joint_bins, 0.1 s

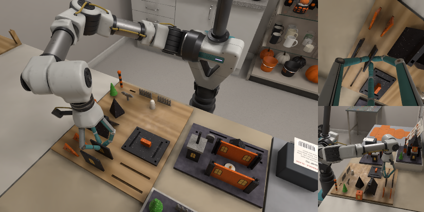R joints 138 41 -119 80 -65 89 33, 644 -213 82, 0 0 -100, -100 0 0, 9, tips 0 -12 198, 8 5 198, -10 6 198. Torso joints 169. Base. Camera 857 118 651, -61 -30 -74, -46 89 1

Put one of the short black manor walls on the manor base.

128 128 128 128 128 128 128 15 128 125 128 130 129 129 128 128 128 128 128 128 128
